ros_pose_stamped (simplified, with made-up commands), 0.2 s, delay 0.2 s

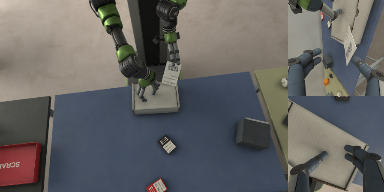R 494 -21 98, 34 -1 -94, 53 -82 20, 39, tips 0 -28 145, 12 28 146, -12 28 146. L 355 113 170, 83 13 -54, -55 0 -84, 69, tips 0 44 145, 12 -43 146, -12 -43 147. Base. Camera 868 18 1016, -37 -6 -92, 2 100 -8
right_pose: {position: {x: 0.4936, y: -0.0206, z: 0.0982}, orientation: {x: 0.941, y: 0.292, z: 0.164, w: 0.055}}
right_gripper: {position: 0.0391}
right_thumb: {thumb_x: 0.0000, thumb_y: -0.0284, thumb_z: 0.1449}
right_index: {index_x: 0.0115, index_y: 0.0278, index_z: 0.1465}
right_middle: {middle_x: -0.0115, middle_y: 0.0279, middle_z: 0.1463}
left_pose: {position: {x: 0.3551, y: 0.1133, z: 0.1705}, orientation: {x: -0.642, y: 0.598, z: -0.295, w: 0.378}}
left_gripper: {position: 0.0693}
left_thumb: {thumb_x: 0.0000, thumb_y: 0.0437, thumb_z: 0.1451}
left_index: {index_x: 0.0115, index_y: -0.0428, index_z: 0.1464}
left_middle: {middle_x: -0.0115, middle_y: -0.0426, middle_z: 0.1468}
base: {forward: 0.0000, left: 0.0000, turn_left: 0.000}

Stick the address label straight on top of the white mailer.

right_pose: {position: {x: 0.4874, y: -0.0292, z: 0.1229}, orientation: {x: 0.940, y: 0.286, z: 0.178, w: 0.050}}
right_gripper: {position: 0.0693}
right_thumb: {thumb_x: 0.0000, thumb_y: -0.0468, thumb_z: 0.1453}
right_index: {index_x: 0.0115, index_y: 0.0408, index_z: 0.1464}
right_middle: {middle_x: -0.0115, middle_y: 0.0409, middle_z: 0.1463}
left_pose: {position: {x: 0.3559, y: 0.1132, z: 0.1702}, orientation: {x: -0.643, y: 0.598, z: -0.294, w: 0.378}}
left_gripper: {position: 0.0704}
left_thumb: {thumb_x: 0.0000, thumb_y: 0.0445, thumb_z: 0.1451}
left_index: {index_x: 0.0115, index_y: -0.0432, index_z: 0.1464}
left_middle: {middle_x: -0.0115, middle_y: -0.0434, middle_z: 0.1466}
base: {forward: -0.0001, left: -0.0001, turn_left: 0.000}
